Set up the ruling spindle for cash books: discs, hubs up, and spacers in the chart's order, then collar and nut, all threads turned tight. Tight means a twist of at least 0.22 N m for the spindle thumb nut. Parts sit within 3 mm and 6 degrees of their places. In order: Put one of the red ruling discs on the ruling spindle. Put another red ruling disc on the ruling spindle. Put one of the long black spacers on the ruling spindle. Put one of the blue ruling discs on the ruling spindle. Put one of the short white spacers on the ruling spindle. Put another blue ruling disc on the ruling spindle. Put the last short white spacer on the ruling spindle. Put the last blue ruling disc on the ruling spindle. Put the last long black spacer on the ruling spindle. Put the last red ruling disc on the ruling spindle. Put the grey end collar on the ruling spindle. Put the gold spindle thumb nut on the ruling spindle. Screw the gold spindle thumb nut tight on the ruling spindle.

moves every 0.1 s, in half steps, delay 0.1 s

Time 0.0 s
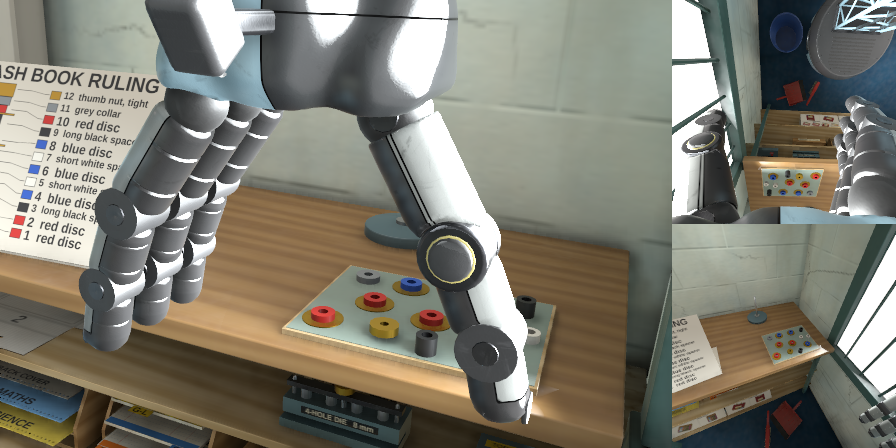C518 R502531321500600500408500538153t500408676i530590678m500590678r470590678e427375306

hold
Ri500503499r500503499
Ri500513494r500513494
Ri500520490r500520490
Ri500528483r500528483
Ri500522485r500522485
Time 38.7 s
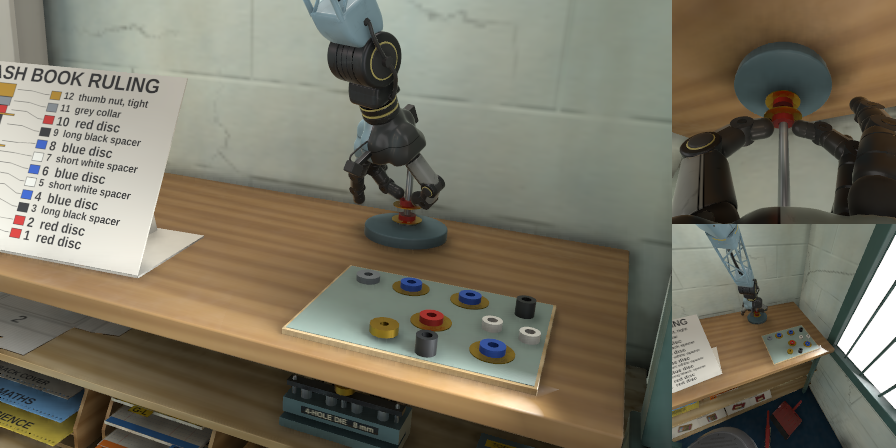C518 R537576527534586537431496572022t500475658i530594676m500520661r470595676e459428450

R500516500
R500508500t500503499m500493497
Rt500501500m500497499
Rt500499500m500500501
Rm500501500
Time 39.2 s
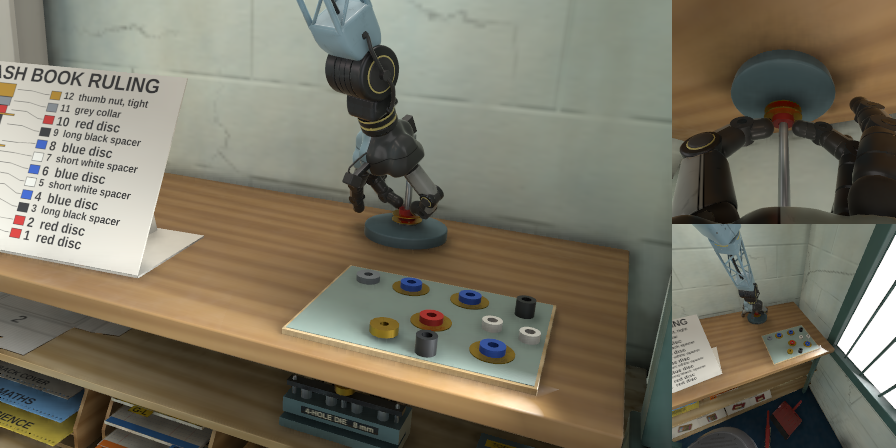C518 R537578527534586537431496572022t500475658i530594676m500520661r470595676e459429451

Rt500498500
Rm500502500
Rt500496500i500502499m500504500r500502499
Rt500498500m500505500
hold
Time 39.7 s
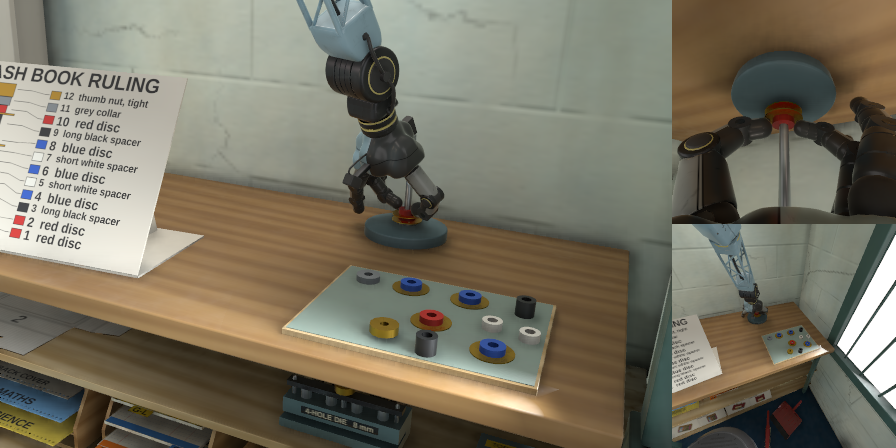C518 R537579527534586537431496572029t500472658i530595675m500524661r470596676e459429451

Ri500513494m500502500r500513493
Rt500501500i500520489m500500499r500520488
Rr500520488
Ri500515489r500516489
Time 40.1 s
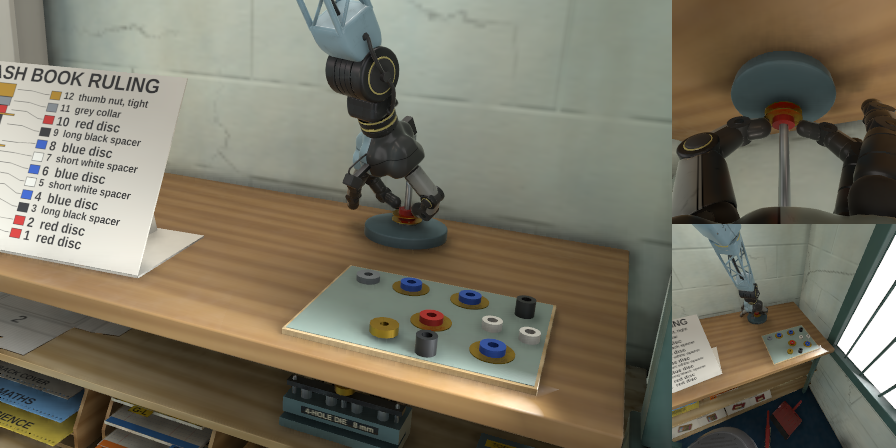C518 R537579527534586537431496572031t500472658i530610668m500526660r470610668e459429451

Ri500511491r500510493
Ri500508493r500506495
Ri500505496
R500488500t500498500m500501500r500502498
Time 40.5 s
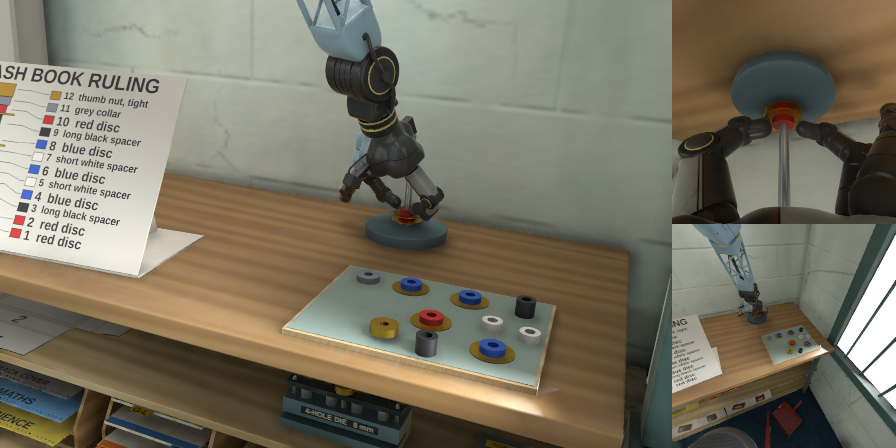C518 R537579527534586537431496572030t500473658i530623658m500525660r470623658e459429451

R500468500
R500446500497500503500
R500434500492500507500
R502428500487500514500
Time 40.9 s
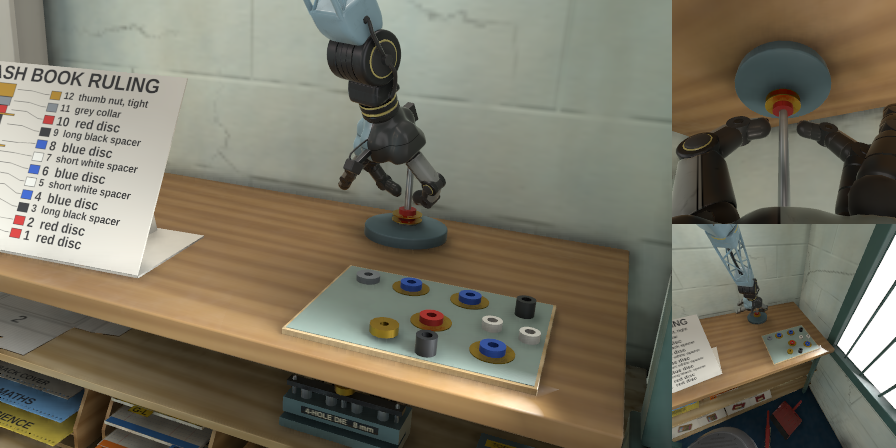C518 R537570527532588535431496572032t500471658i530625657m500526660r470625657e457423449

R502426502481500522500
R503424503475500529500
R505424505472500533500
R503424505473500531500
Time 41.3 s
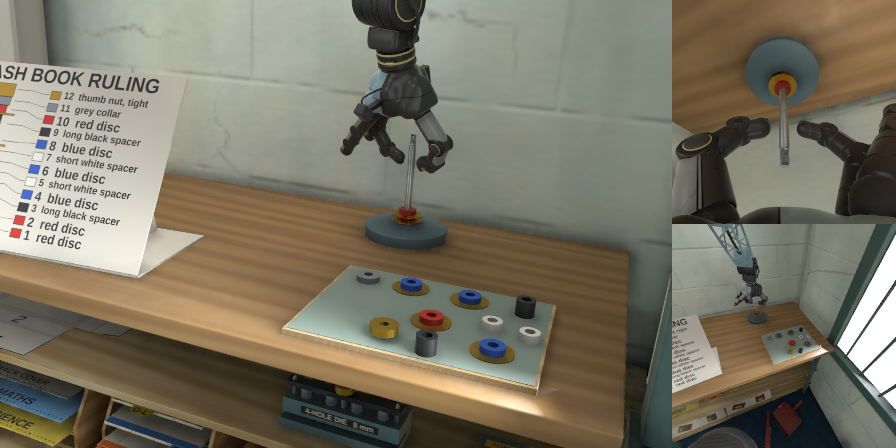C518 R537555527517596521431496573032t500471658i530625657m500526660r470625657e455420450

R502428502476502527500
R501440486479500522500m500501500
R503456456482496519500
R508482424486494515500
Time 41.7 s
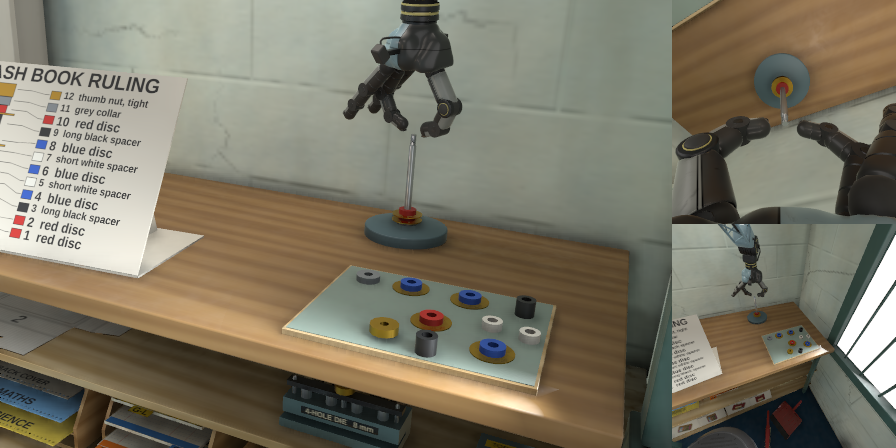C518 R537543523502600507431496573033t500471658i530625657m500527660r470625657e455422454

R514508399492494509500
R522532390495494505500
R529540392498494502500
R537544395
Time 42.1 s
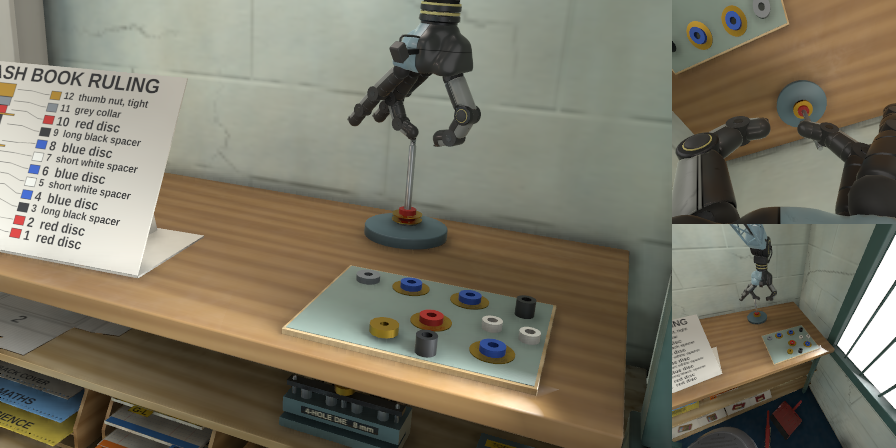C518 R541547502497600503428496570033t500471658i530625657m500527660r470625657e458423444

R545546397
R548548400
R552550403500504500500
R551550405
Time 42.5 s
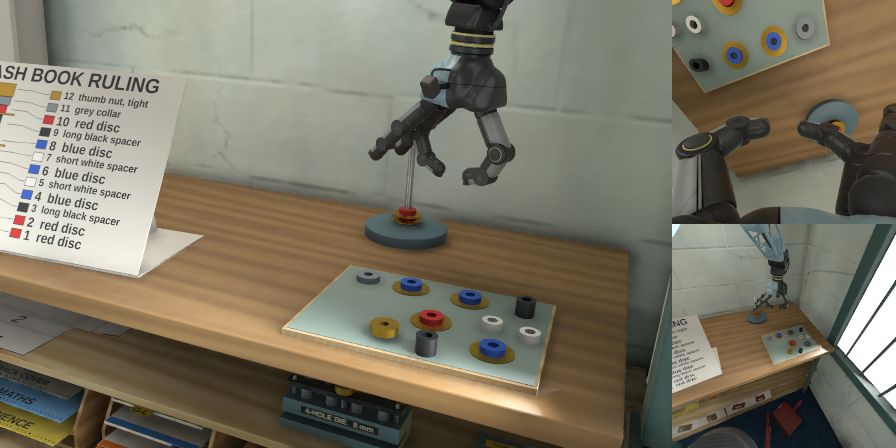C518 R549555485497600503428496569033t500471658i530625657m500527660r470625657e461428437

R551550405500506500500
R551552405
R552550403498506498500
R549550404
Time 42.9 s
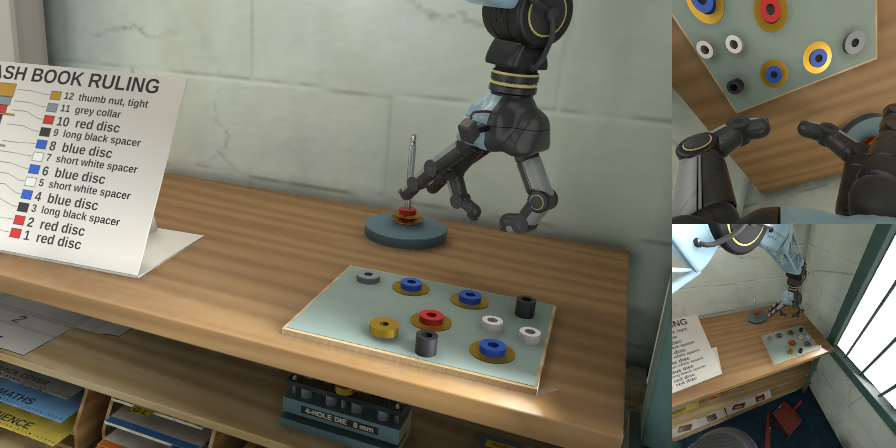C518 R560566465496600503430495572033t500471658i530625657m500527660r470625657e467439428

R546552412500504498500
R535556434
R521552461
R507536485
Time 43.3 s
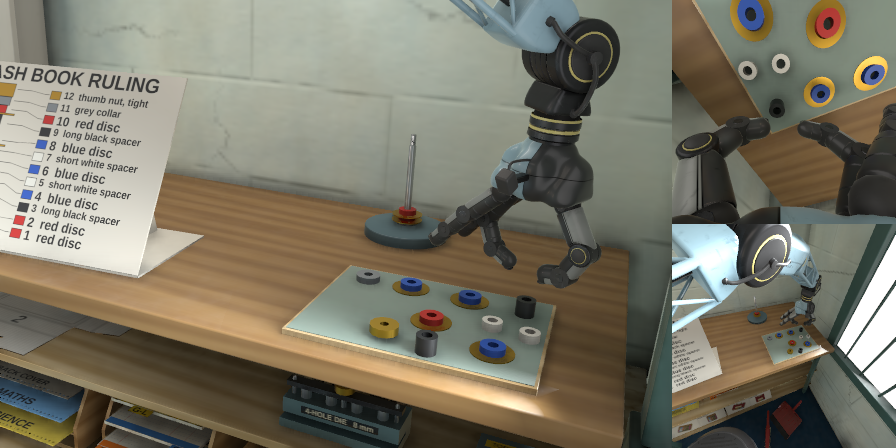C518 R568576449496600504432495573033t500471658i530625657m500527660r470625657e471452421

R500516498
R500504500
hold
hold
hold
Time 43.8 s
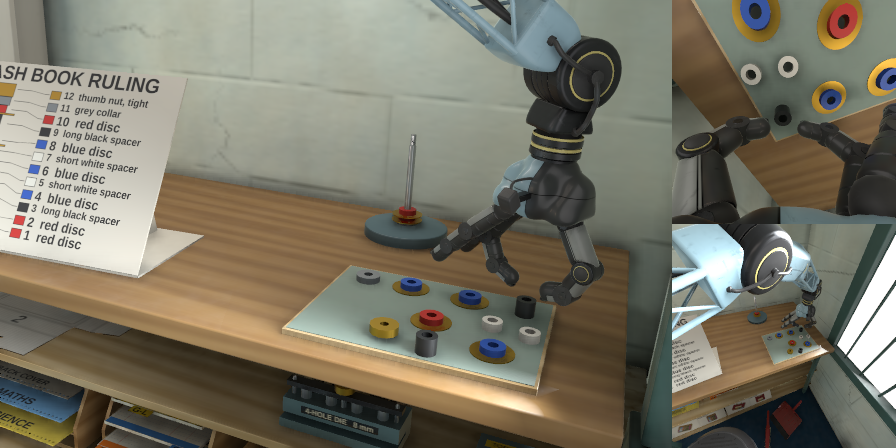C518 R569580448497600504432495573033t500471658i530625657m500527660r470625657e472456420

R498514500
R498528498
R498536498
R500530498t500502500m500498500
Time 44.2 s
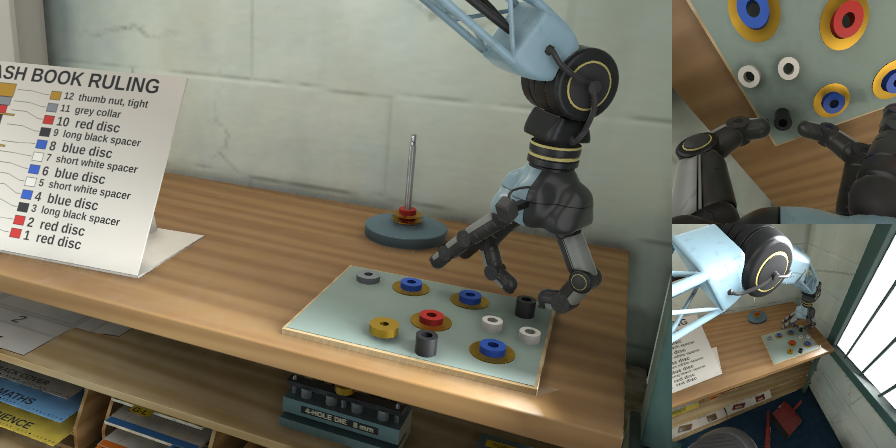C518 R569583448497600503432495573033t500471658i530625657m500527660r470625657e472458420

R498520500t500505500m500495500
hold
Rt500504500m500495500
Rt500503500m500495500
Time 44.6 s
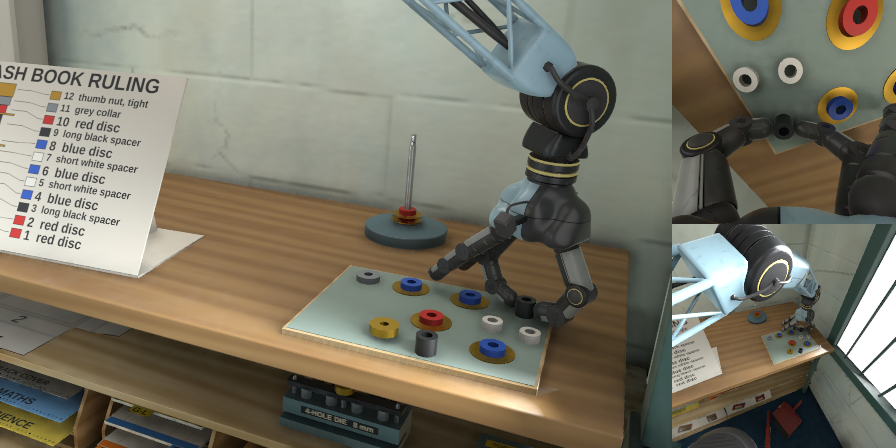C518 R569587448497600503432495573025t500475658i530625657m500523660r470625657e473461420

R500500500
Rt500499500m500499500
Rt500500499i500497502m500497498r500497502
Rt500502498i500493506m500494497r500493506
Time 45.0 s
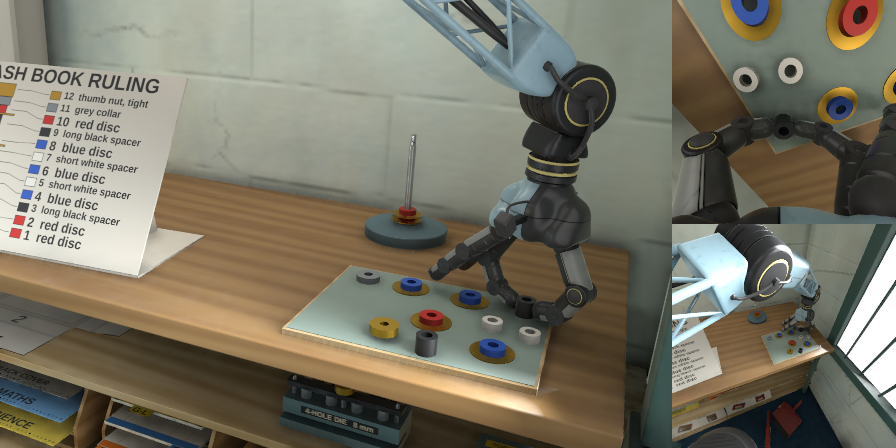C518 R569587448497600503432495573022t500475658i530624657m500521660r470625657e473461420

Rt500503498i500493506m500493497r500493506
R500494500t500505498i500492506m500493497r500492506
R500484500i500492506r500492506
R497466503i500492506r500492506
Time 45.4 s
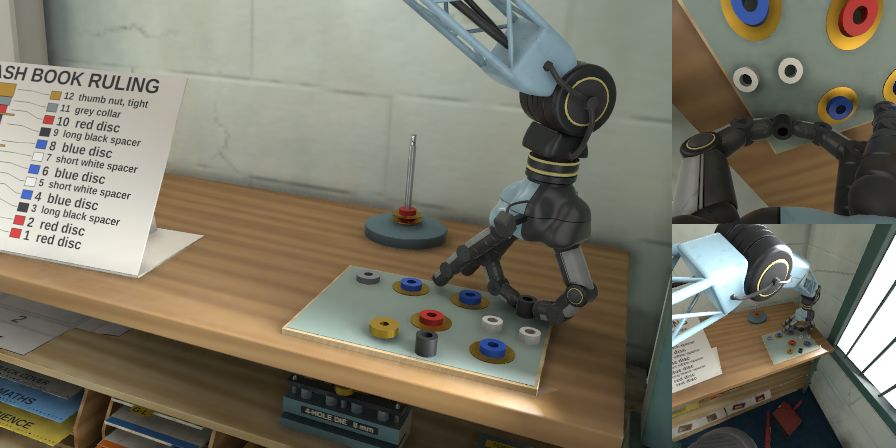C518 R569586448497600503432496573020t500476657i530614665m500519659r470614665e473460420

R494448511i500492505m500493497r500492505
R485432532i500492505r500492505
R475422558i500492505r500492505
R467422579i500492505r500492505
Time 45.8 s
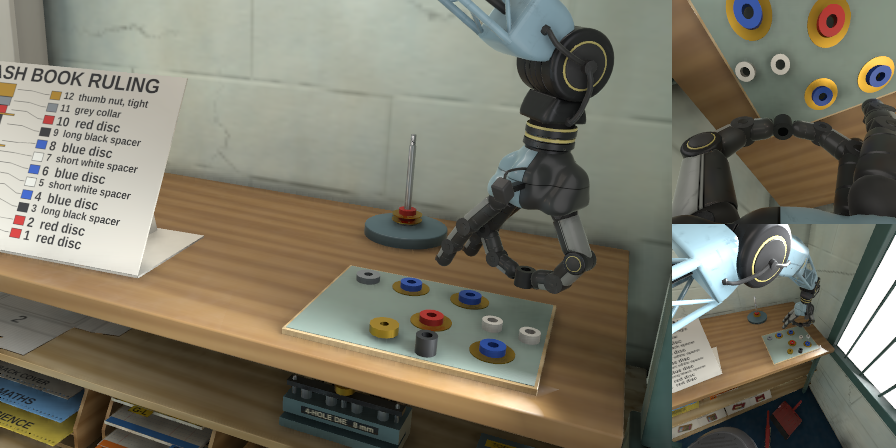C518 R566574454498600504432496573020t500476657i530605671m500519659r470605671e470449422

R463424586i500492504r500492504
R463428588
R465426589
R465426589500500502500i500497501r500497501
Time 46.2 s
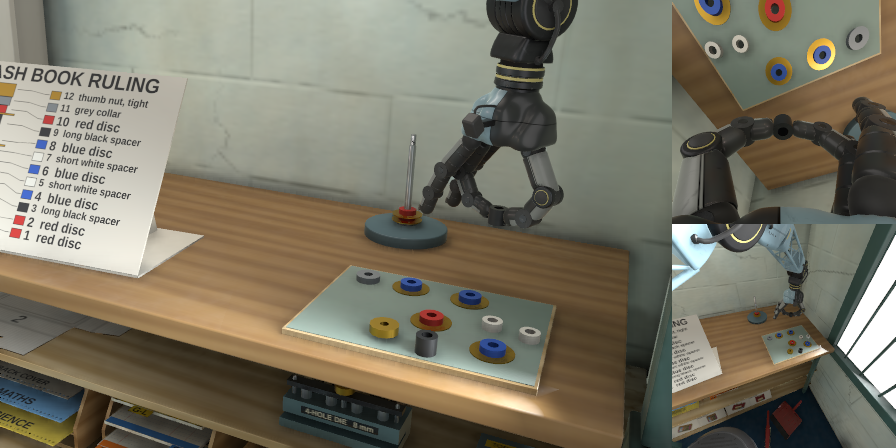C518 R560560469498600503432496573020t500476657i530597675m500519659r470597675e466439428

R465424587
R465428589
R464432592
R465440597
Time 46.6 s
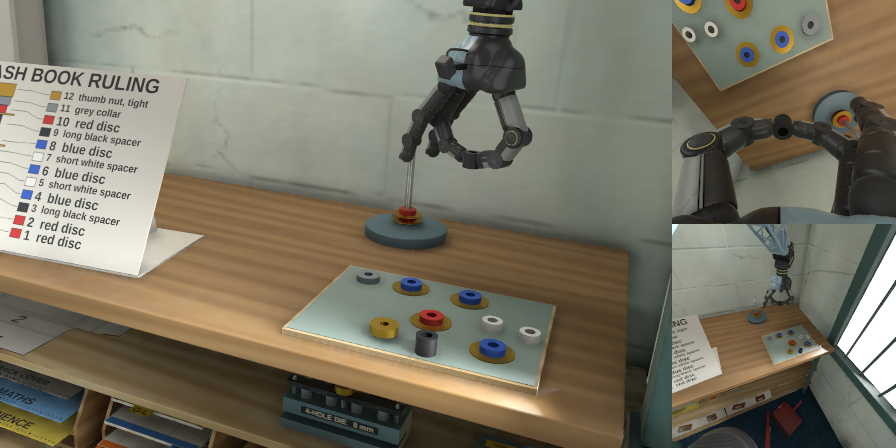C518 R552544489497600503432496574020t500476657i530595676m500519659r470595676e460426439

R466448603
R463458605e484488548
R464462609
R463472605
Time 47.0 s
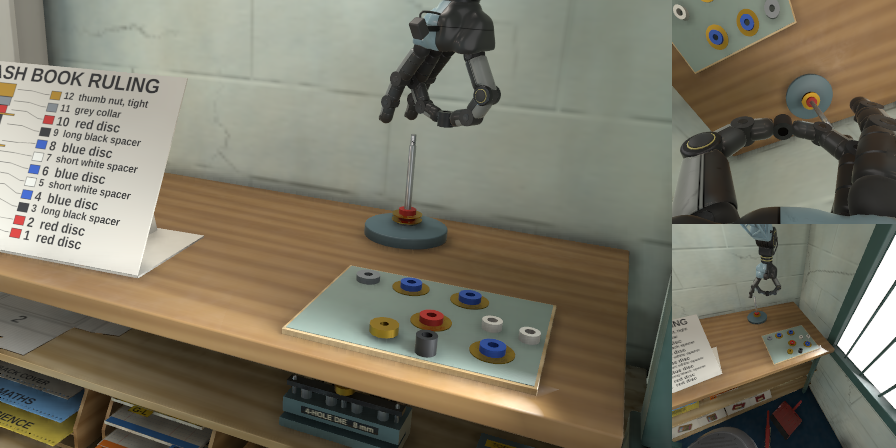C518 R545536507497600503432496574020t500476657i530595676m500519659r470595676e457423447

R465484605
R472504582
R483522550
R494528519
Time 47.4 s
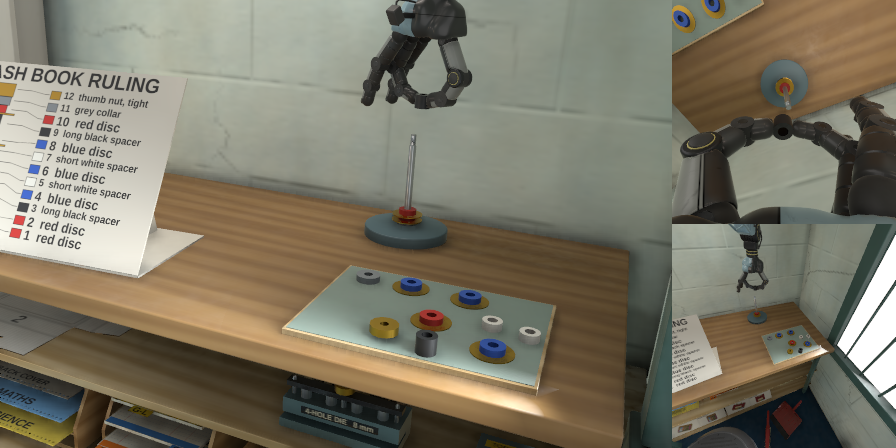C518 R539534526497600503432496574020t500476657i530595676m500519659r470595676e454424458

R497518503
hold
hold
R500500500
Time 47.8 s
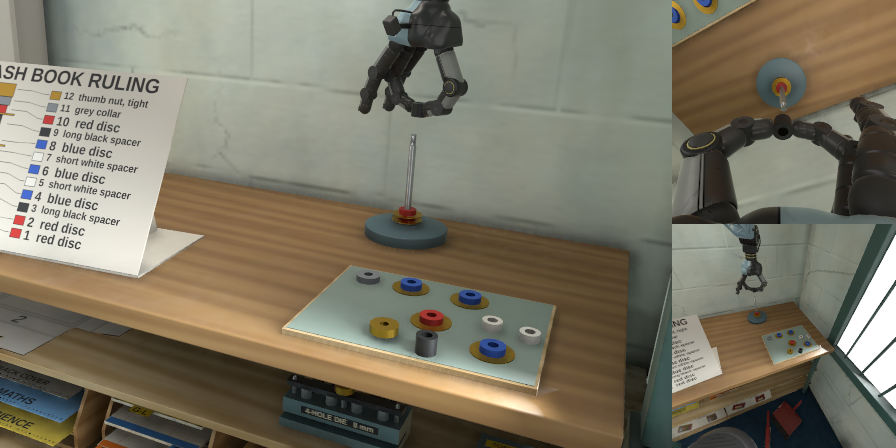C518 R538537527497600503432496574020t500476657i530595676m500519659r470595676e455425459

hold
hold
hold
R495516497
R491534496
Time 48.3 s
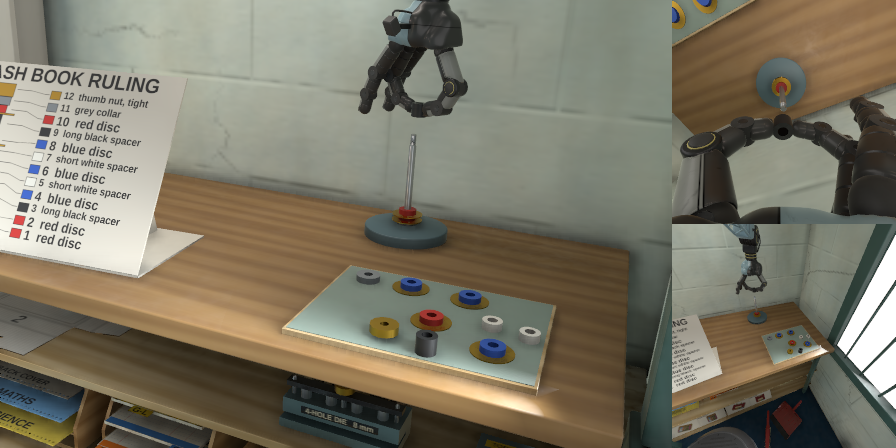C518 R538537527497600503432496574020t500476657i530595676m500519659r470595676e455426459

R493538496
R496528499
R498520500
R498518500
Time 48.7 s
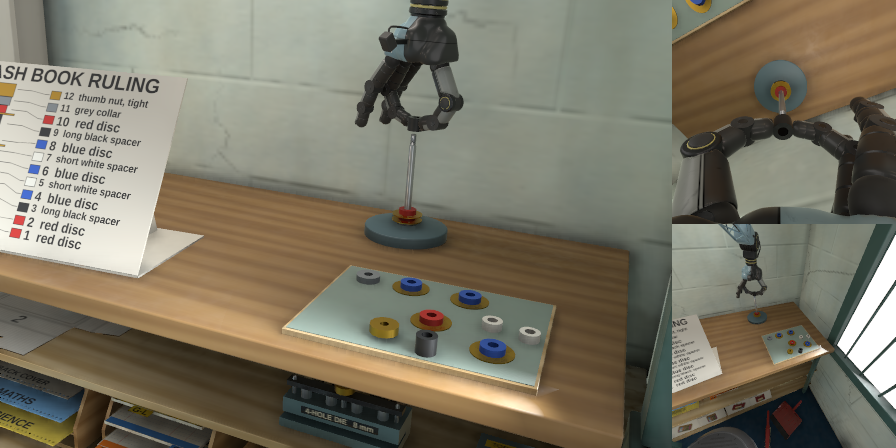C518 R537544527497600503432496574020t500476657i530595676m500519659r470595676e456427459

R500522500
R500528500
R500534500
R500538500500502498500
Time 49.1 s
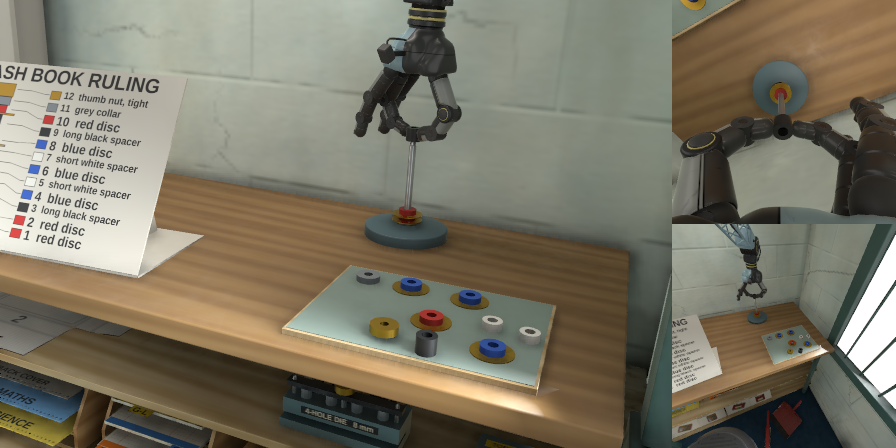C518 R537548527497600503432496574020t500476657i530595676m500519659r470595676e457429460

R500540500506502493500
R500544498511500486500
R500544498519500479500
R500544498524500474500
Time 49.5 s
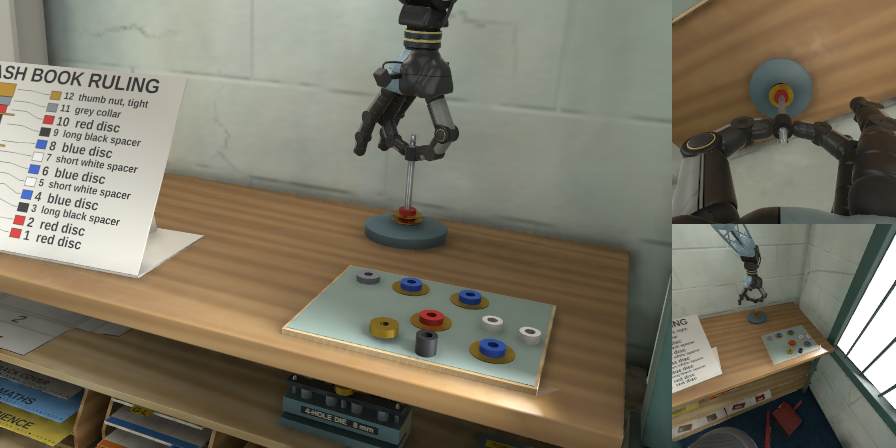C518 R537556527501600506433496574020t500476657i530595676m500519659r470595676e458430459

R500544498527500471500
R500544498527498469500
R500544498527498469500
R500542498527500471500
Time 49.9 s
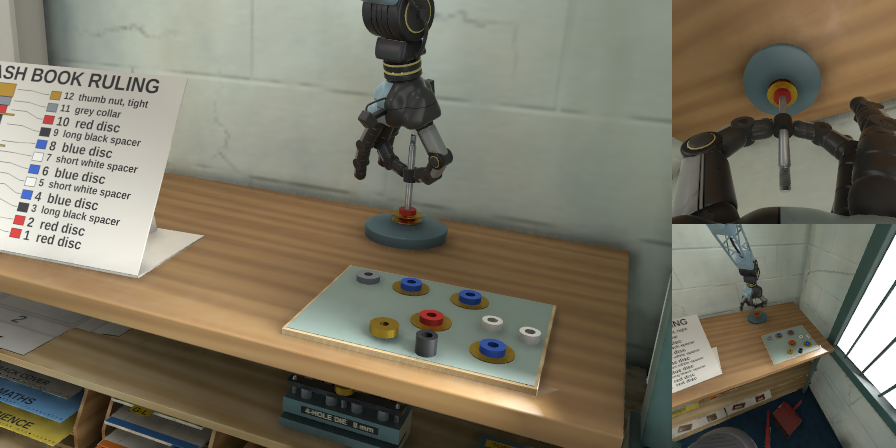C518 R538566527522594525432496573020t500476657i530595676m500519659r470595676e457425451

R500540498521500478500
R500536498513500486500
R500532498508500493500
R500526498503500497500
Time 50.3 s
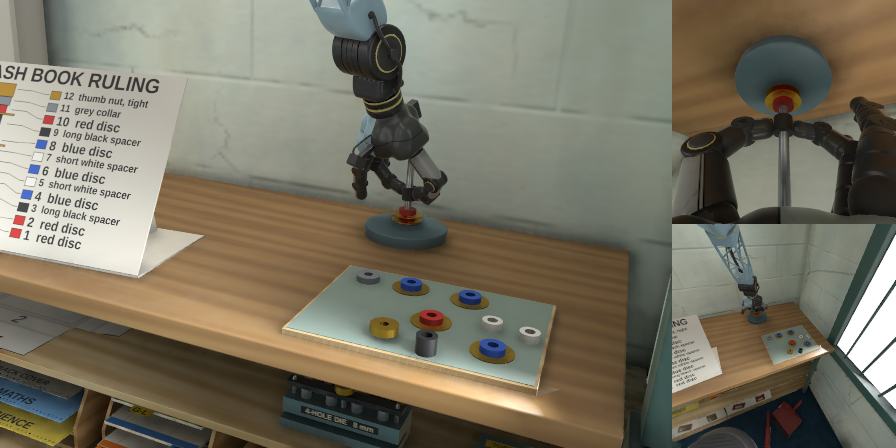C518 R538573528533587536431496573020t500477657i530595676m500519659r470595676e458426450

R500514498
R502506500t500503499m500494498
Rt500501500m500498500
Rt500499500m500500501
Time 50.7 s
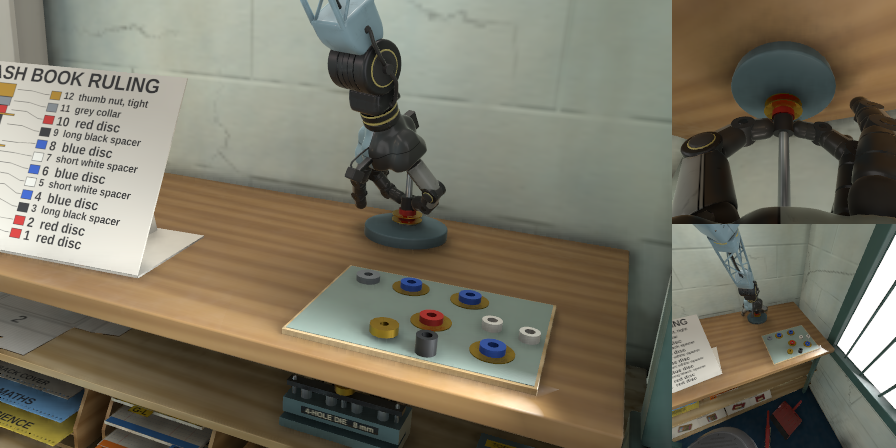C518 R538576528534587537431496573020t500477657i530595676m500519659r470595676e459428451

Rm500501500
Rt500498500
Rm500500499
R500500500t500497500m500502499
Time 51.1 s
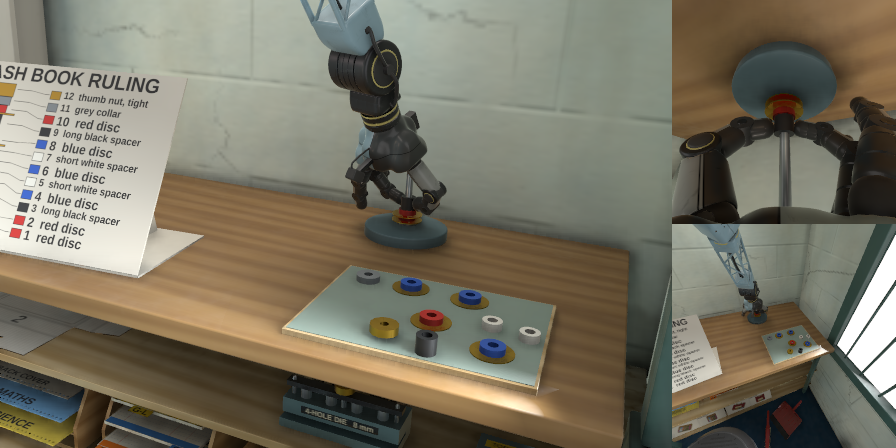C518 R538577527534587537431496573023t500475657i530595676m500522660r470595676e459429451

Rm500502499
Rm500502500
hold
Ri500512494r500512494
Ri500520489m500501501r500520489
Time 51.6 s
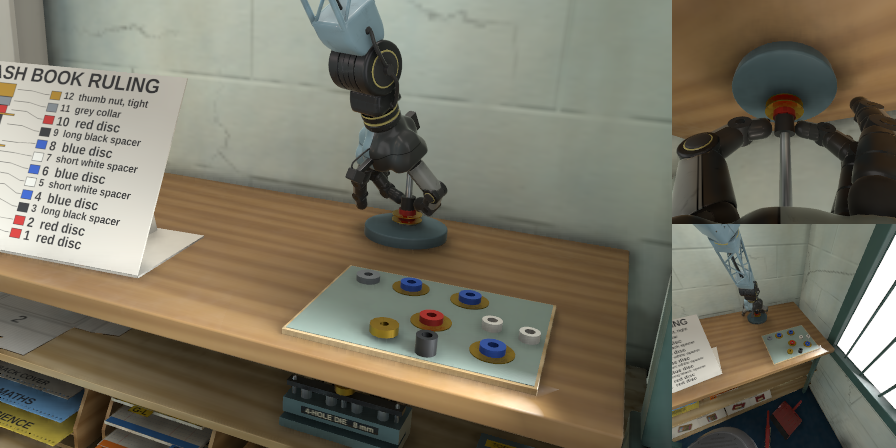C518 R538577527534587537431496573028t500473657i530595676m500524659r470595676e459429451

Rt500500501i500520488r500520488
Ri500516489r500516489
Ri500511491m500501500r500511491
Ri500508493r500508494
